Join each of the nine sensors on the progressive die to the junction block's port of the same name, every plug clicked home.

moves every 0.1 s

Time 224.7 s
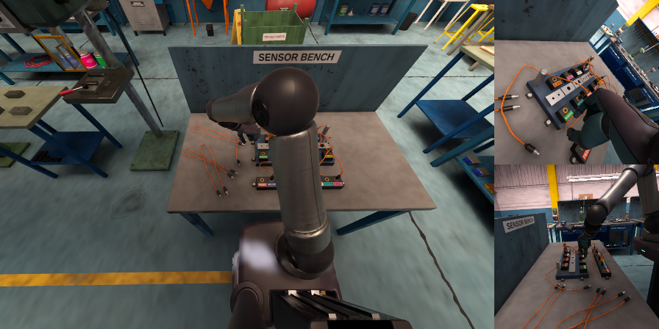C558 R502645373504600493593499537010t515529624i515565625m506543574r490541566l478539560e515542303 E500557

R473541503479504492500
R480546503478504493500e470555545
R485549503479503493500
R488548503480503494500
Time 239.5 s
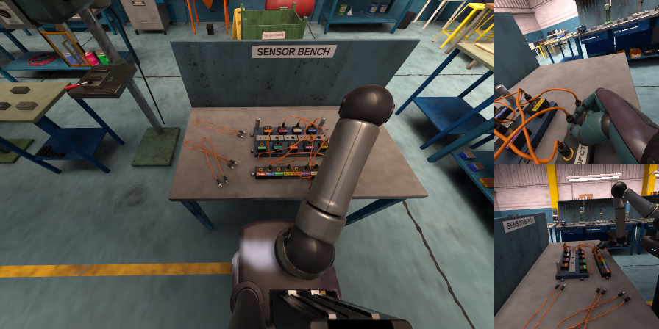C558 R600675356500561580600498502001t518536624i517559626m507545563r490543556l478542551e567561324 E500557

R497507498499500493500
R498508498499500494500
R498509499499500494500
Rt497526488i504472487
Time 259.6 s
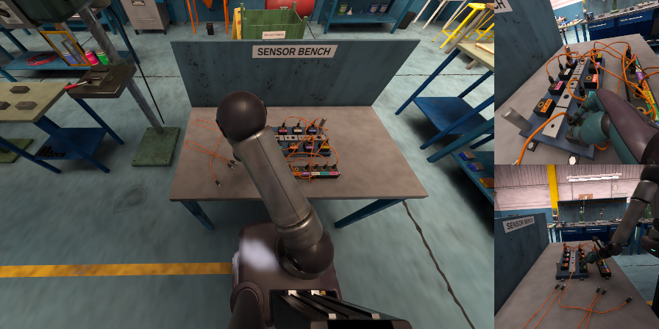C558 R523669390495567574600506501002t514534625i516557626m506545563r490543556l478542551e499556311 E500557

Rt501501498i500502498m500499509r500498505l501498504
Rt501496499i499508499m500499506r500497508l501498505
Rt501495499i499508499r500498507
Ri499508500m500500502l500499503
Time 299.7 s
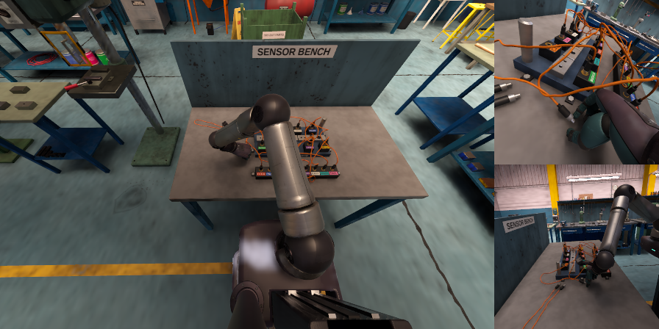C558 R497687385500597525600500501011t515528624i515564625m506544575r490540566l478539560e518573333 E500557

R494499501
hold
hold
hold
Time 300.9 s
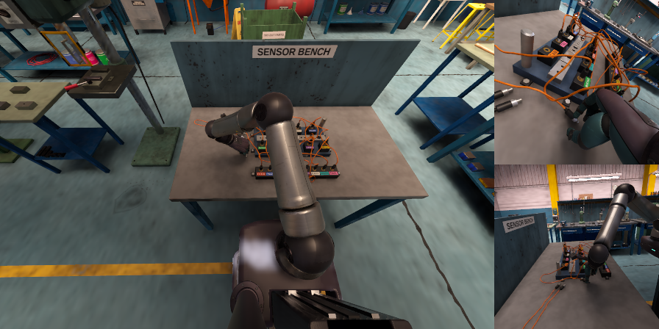C558 R495679386501599517600500495010t515529624i515564625m506544575r490540566l478539560e520572333 E500557

R502486503488508501500
R503487503488508501500
R504487505488508502500
R505489507488508502500
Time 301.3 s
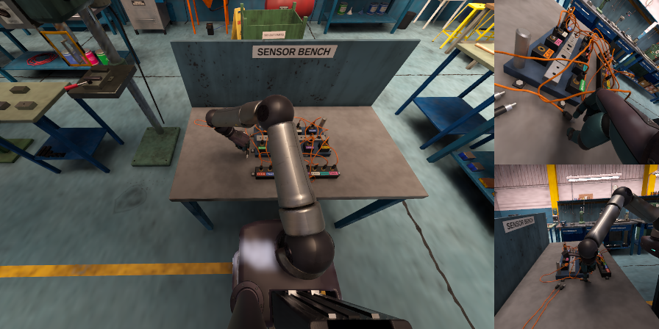C558 R496674387500600502599500485010t515529624i515564625m506544575r490540566l478539560e521575335 E500557

R506492510487508503500
R507496511488508503500
R508500511488507503500
R506506509490507503500
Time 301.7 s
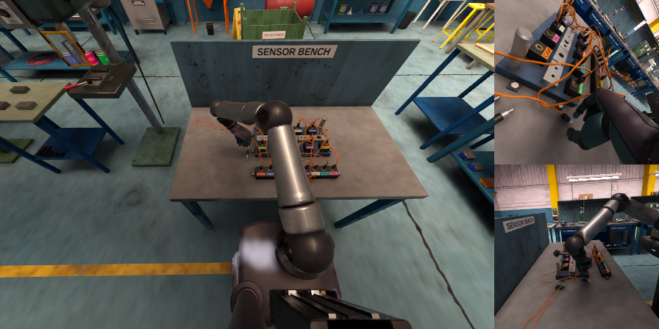C558 R497672390497599489597500477010t515529624i515564625m506544575r490540566l478539560e522583339 E500557

R505511506492506502500
R503516504495504502500
R502517503
R502513501
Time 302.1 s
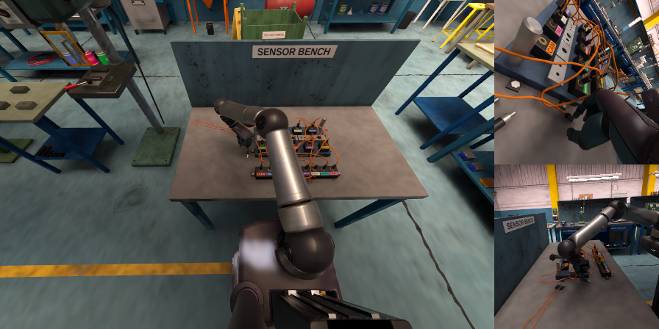C558 R498676392494598480596500470010t515529624i515564625m506544575r490540566l478539560e522591341 E500557

R501507500
hold
hold
hold
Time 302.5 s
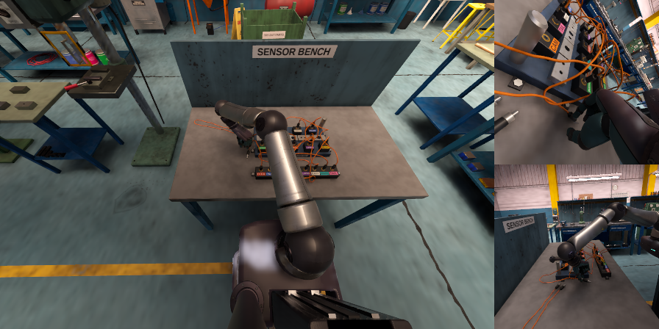C558 R498679392493598480595500470010t515529624i515564625m506544575r490540566l478539560e521592342 E500557

R501490499
R503481498499499500500
R508478493497496500500
R514484489495492501500e509480495
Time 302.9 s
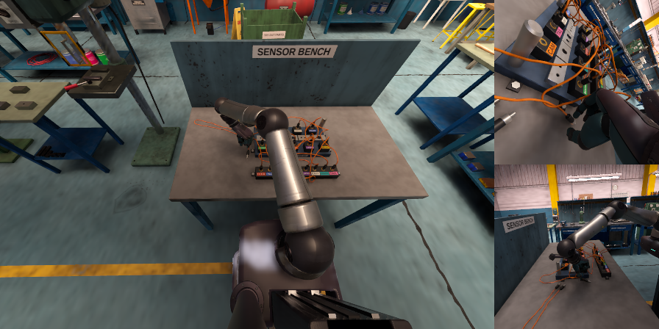C558 R499674392494597479596500472010t515529624i515564625m506544575r490540566l478539560e522589341 E500557

R515499488495491501500
R512512491495492501500
R507520495497495501500
R504520498
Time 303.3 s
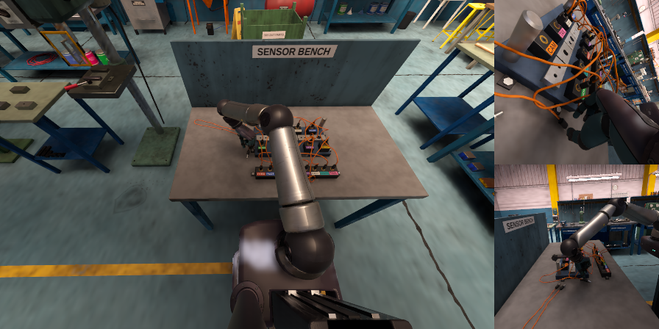C558 R503676389495596473598500481010t515529624i515564625m506544575r490540566l478539560e524587341 E500557

R502513499
hold
hold
hold
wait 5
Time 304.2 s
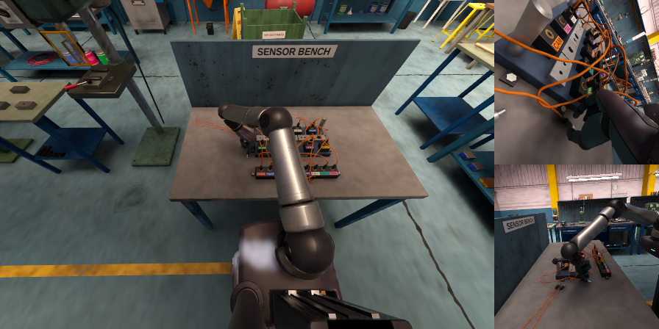C558 R503679388495596472598500481010t515529624i515564625m506544575r490540566l478539560e524589341 E500557

R502503495504500499500
R502506491508500498500
R502510490512500498500
R502512491512500498500
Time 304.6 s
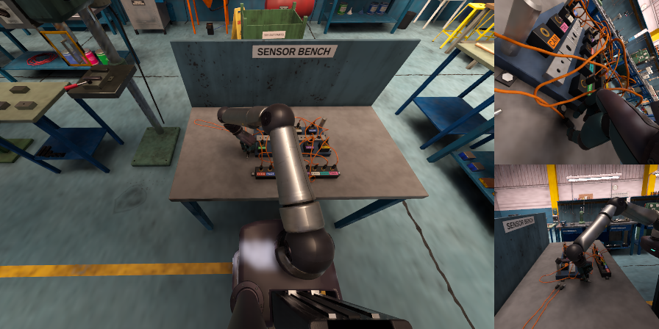C558 R503682387497598481598500481010t515529624i515564625m506544575r490540566l478539560e525586340 E500557

R501513494509500499500
R501511497
R501507499
R501503499
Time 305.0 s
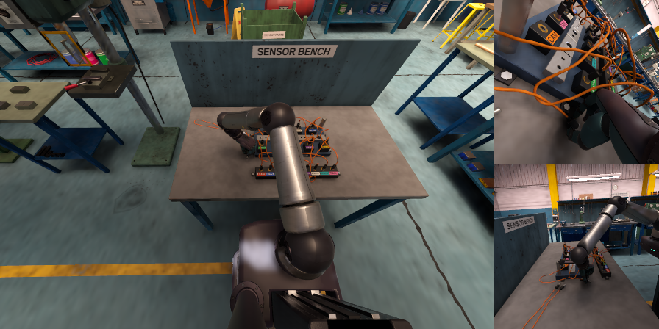C558 R504686386497599487598500481010t515529624i515564625m506544575r490540566l478539560e525584340 E500557

hold
hold
hold
Rt500504500i500495500
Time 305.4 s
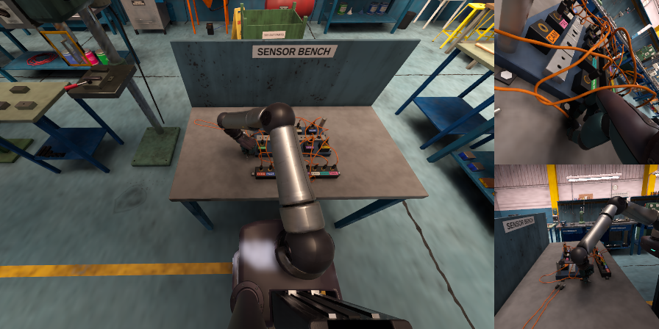C558 R504686386497599487598500481010t515529624i515564625m506544575r490540566l478539560e525584340 E500557

hold
Rt500504500i500495500
Rt500504500i501495500
Rt500499500i500499500
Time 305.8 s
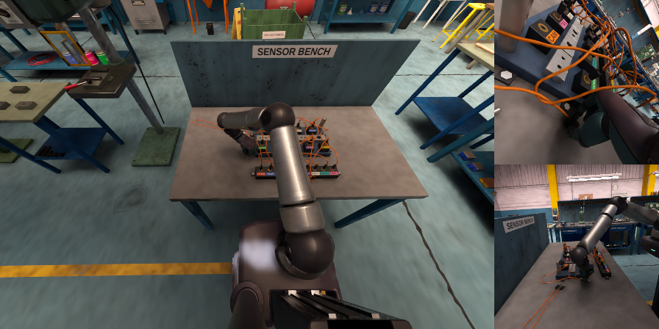C558 R504686386497599487598500481005t515532624i516560626m506544575r490540566l478539560e525584340 E500557

Rt500504499i501494498m500500499r500500499l501500499
Rt501509497i502490496m500500497r500500497l501500497
Rt501513496i502489496
Rm500500497r500500497l501500497
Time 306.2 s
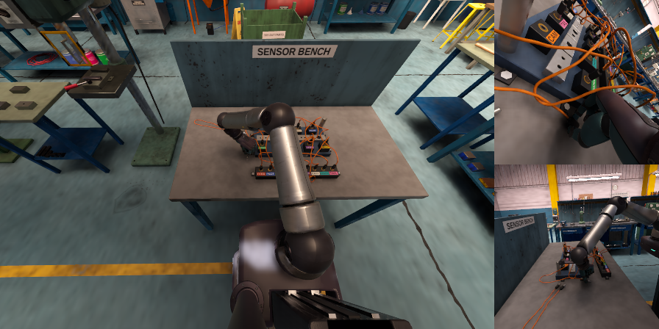C558 R504686386497599487598500481003t515533624i516557625m506544572r490540563l479539557e525584340 E500557

Rt501513496i501490496m500500497r500500497l501501497
Rm500500497
Rm500500497r500500497l500500498
Rm500500497r500501497l500500498
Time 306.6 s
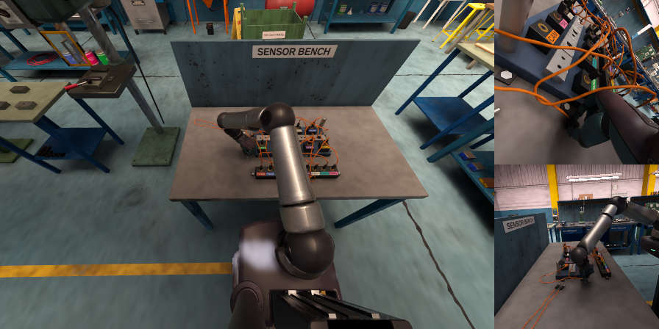C558 R504686386497599487598500481003t515533624i516558625m506544569r490540560l479540554e525584340 E500557

hold
R501498499t502512497m500500497r500501498l500501498
R501495499
R501491499m500500497r500501498
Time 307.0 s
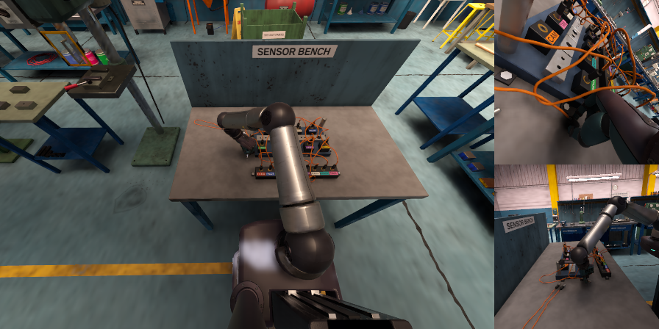C558 R504685386497599487598500481003t515533624i516558625m506545565r490541557l478541552e525584340 E500557

R501488499
R501486499m500501498r500501499l500501499
R501486499
R501488499
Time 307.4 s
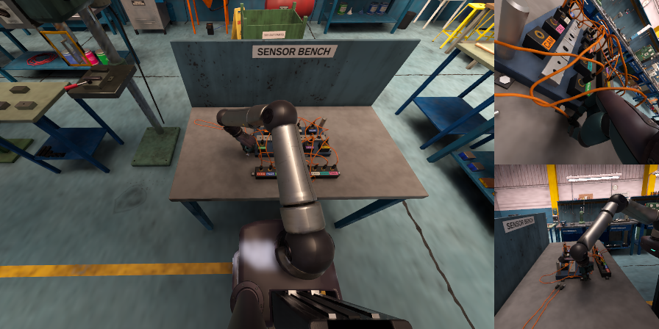C558 R504682386497599487598500481003t515533624i516558625m506545563r490542556l478541551e526582339 E500557

R501492499
hold
R501498499
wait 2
R502488498501500500500
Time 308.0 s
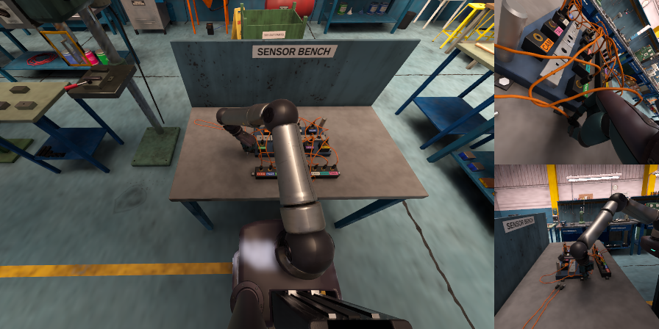C558 R504680386497599487598500481003t515533624i516558625m506546563r490542556l478542551e526581339 E500557

R503476497503500499500
R505459493509501498500
R507448490515501497500
R510438486520501497500
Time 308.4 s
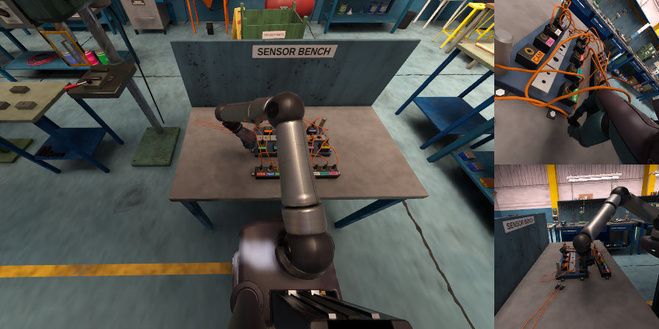C558 R504671385499600493598500481003t515533624i516558625m506546563r490542556l478542551e528571334 E500557

R512434484522501496500e508438456
R514432481523501496500
R516434479524502496500
R523439473524502496500t501511496i502488496r499501499
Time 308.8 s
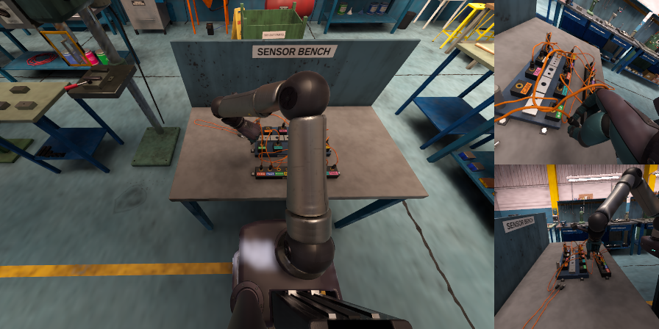C558 R509647380503597522598501480003t515533624i516558625m506546563r490542556l478542551e531550318 E500557

R530448465524502495500
R539463457523502495500
R544478451523502495500
R548495448523502495500
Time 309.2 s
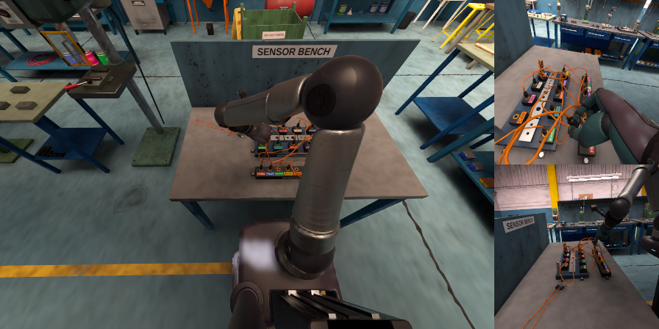C558 R518633371508589545598502478004t515533624i516558625m506546563r490543556l478542551e536535297 E500557

R547511448524502495500
R543529453524502495500
R538544459523502495500
R529557468523502495500
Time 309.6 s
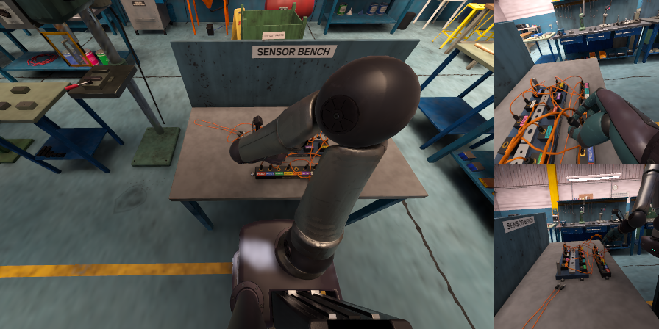C558 R535639354515570570597502477004t515533624i516558625m506546563r489543556l478542551e535532290 E500557

R521564476523502495500e453549580
R514567486523502495500e437569586
R511564494522501496500
R508554503517501497500
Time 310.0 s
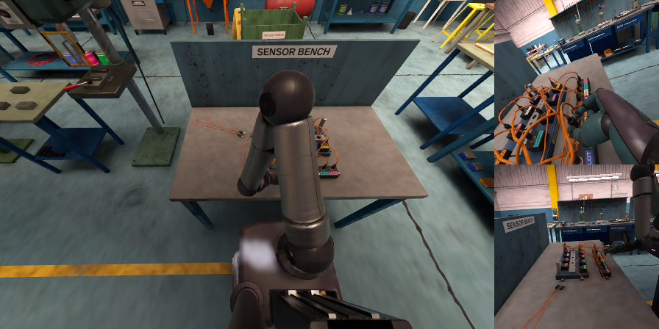C558 R541660349520548585597502476004t515533624i516558625m506546563r489543556l478542551e518551316 E500557

R507541511511501498500
R505526516
R503515516
R502507511
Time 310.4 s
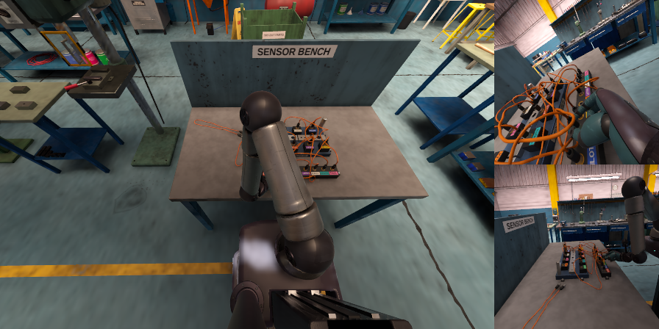C558 R543671354522539589597502475004t515533624i516558625m506546563r489543556l478542551e511567327 E500557

hold
hold
hold
R501500501497500502500
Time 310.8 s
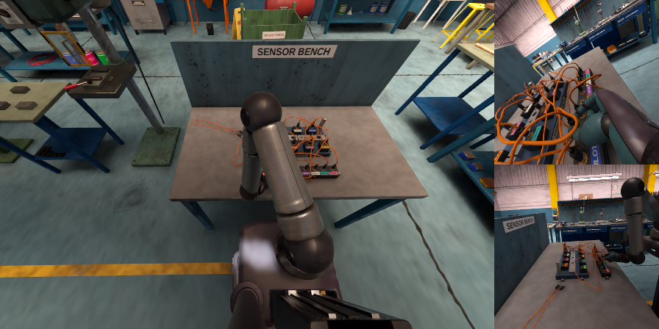C558 R543672355522540589597502475004t515533624i516558625m506546563r489543556l478542551e511567328 E500557

R501500502495499504500
R502501503492499505500
R502501503492499505500
R502502502494500504500
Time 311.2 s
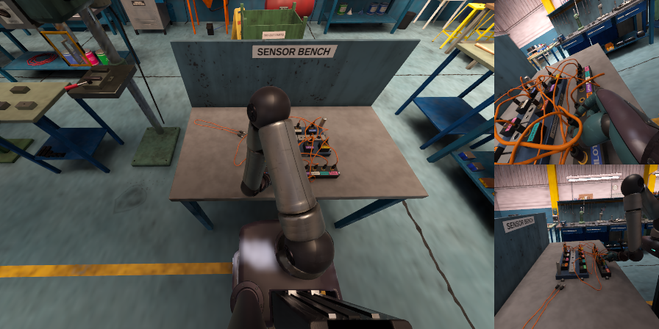C558 R543672356519548586597505476004t515533624i516558625m506546563r489543556l478542551e515563326 E500557

R502503501
R501504500
R501504499
R500503498500500498500
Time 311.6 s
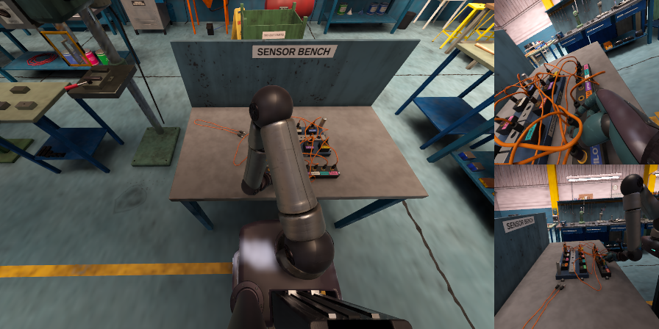C558 R543674357519550585597506475004t515533624i516558625m506546563r489543556l478542551e516563326 E500557

R500503497499500497500
R500503496499500496500
R500504496499500496500
R500503497499500497500
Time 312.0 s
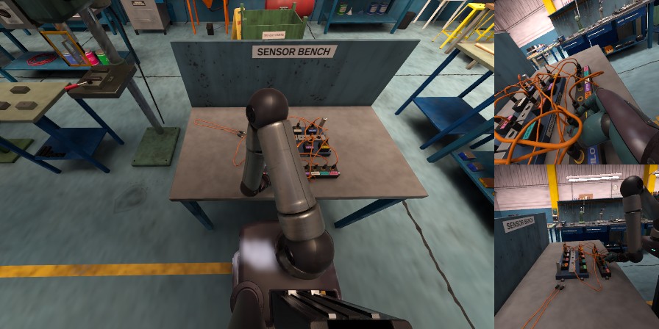C558 R543675356521550584597502475004t516533624i516558625m506546563r489543556l478542551e514565327 E500557

R500502498499500498500
hold
hold
R501501499
hold
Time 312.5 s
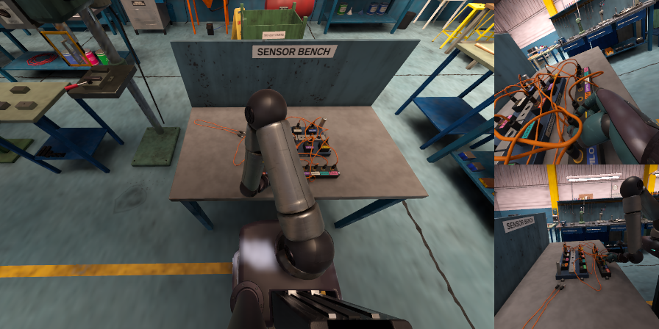C558 R543675356521550584597500475004t516533624i516558625m506546563r489543556l478542551e514566328 E500557

R501501499498500501500t501519494i503482493m500499500r500500501
R501500499494500502500t502526489i505474488
R501500500491500502500t502527489
R501500500489500503500
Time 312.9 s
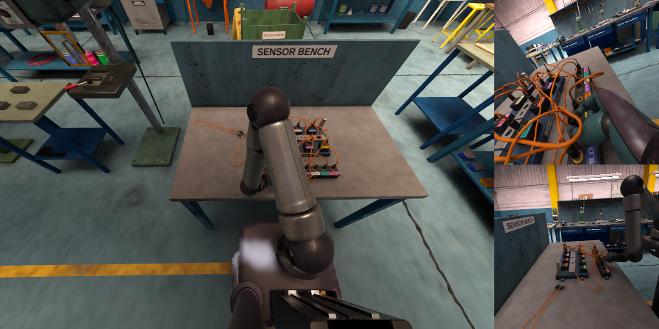C558 R543675356521554581597500475002t516534624i516557625m506545563r490543556l478542551e516564327 E500557

R500501500490500501500r500500499
R499503499492500498500t502527489i505474488
R498506498495500494500
R498507498496500492500
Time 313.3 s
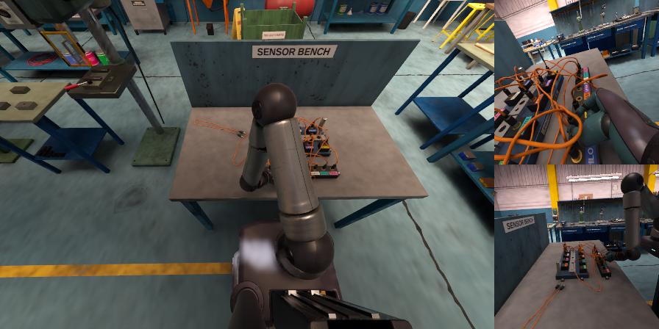C558 R543675356522561576597496475002t517534624i516557625m506545563r490543556l478542551e517562326 E500557

R498508498497500492500
R498509498497500493500
R498509498497500494500t500527489i505472487r500501500
hold
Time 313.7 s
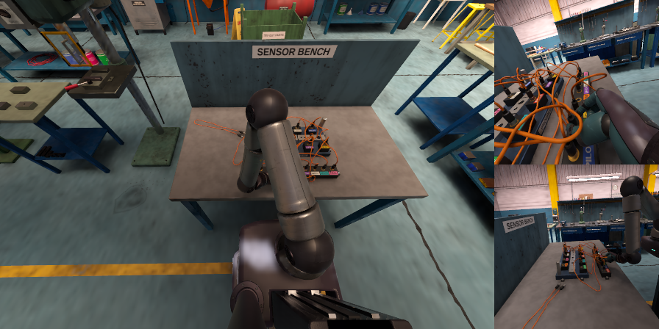C558 R542677356528560575596486475001t520535624i516558626m506545563r490543556l478542551e514566328 E500557

hold
hold
R501502500501500506500
R502500499502500512500
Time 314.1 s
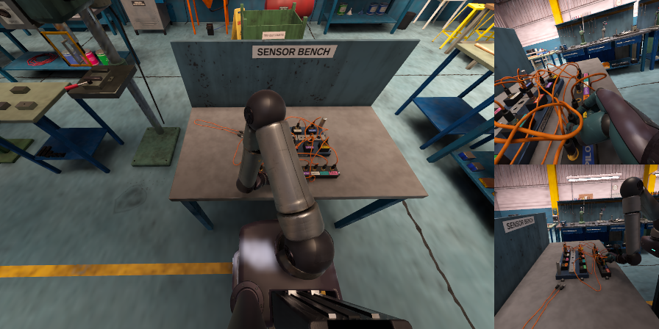C558 R542677356528560575596486475001t520536624i516559626m506545563r490543556l478542551e513566328 E500557

R502498499503500515500
R502497499503500514500
R501498499502500510500
Rt501527488i506470486
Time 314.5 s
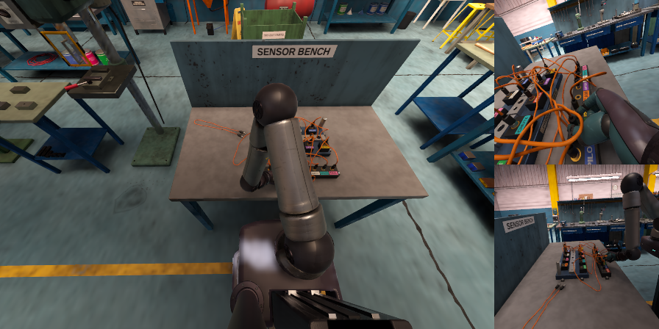C558 R543676356519561577597501475001t517535624i516558626m506545563r490543556l478542551e518561325 E500557

hold
hold
hold
Rt501520492i504478490m500500502r500499502l500499501
Rt499505498i501494497m500500504r500499503l500499503
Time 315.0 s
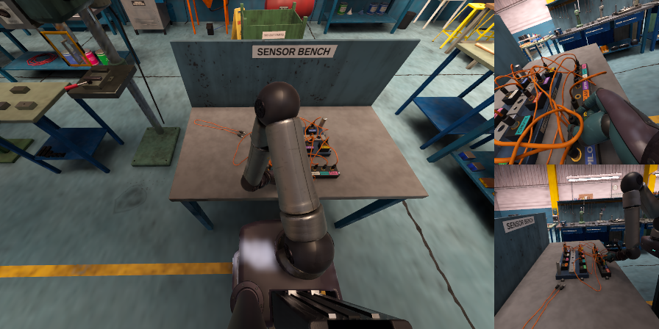C558 R543676356518561577597503475001t516535624i517558626m506544563r490543556l478541551e519560325 E500557

Rt499495500i499505499m500499509r500498508l501497506
Rt499494500i498507499m500499509r500498507l501498507
Rt499494501i498507500m500498505l501499505
R501499499t499494500i499504500m500500502r500499503
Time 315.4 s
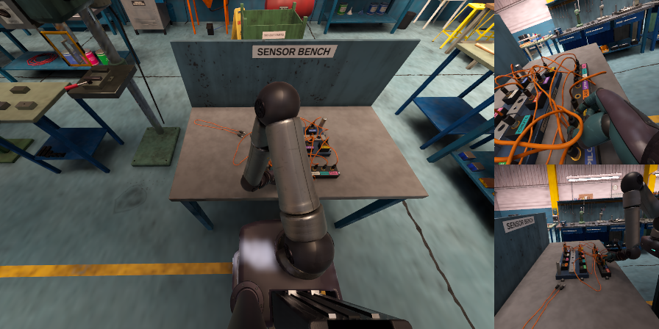C558 R542676355518562577597503475008t516531624i516564625m506543573r490541564l479539558e519560325 E500557

Rt499495501i499501501m500501501
R500498498t499495500i500499500m500501501l500500501
R499491492t499495501
R497482486
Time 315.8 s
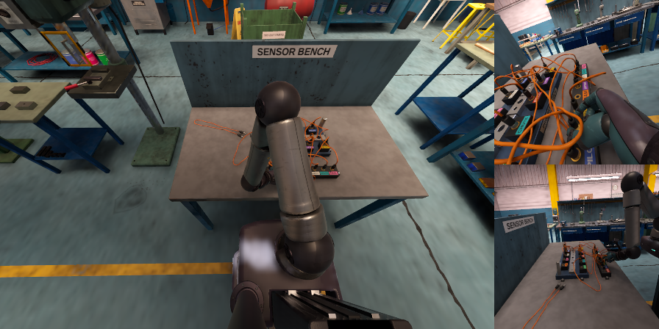C558 R542675355518562577597503475011t515529624i515565625m506544574r490540566l478539560e519559324 E500557

R496467483496499501500t499496501
R497454484492499502500
R500443490487500503500t500502500
R501437495484500504500
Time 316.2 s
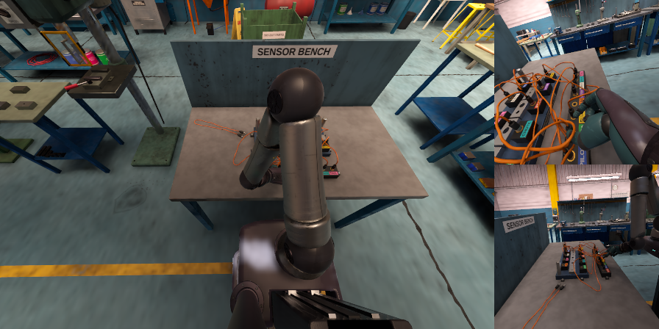C558 R541665350517566573597503475014t514525625i515565625m506544574r490540566l478539560e526544311 E500557

R501436499482500505500t501503499
R501439500482499505500
R501448501484499504500
R501459501487499504500
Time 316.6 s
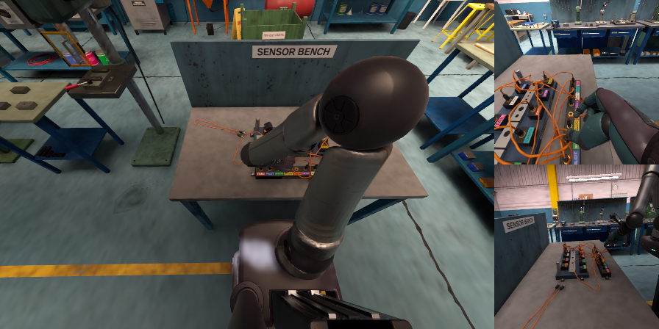C558 R541642350513581557597503475011t515528624i515565625m506544574r490540566l478539560e537530285 E500557

R500474500492499502500
R501487500496499501500
hold
hold
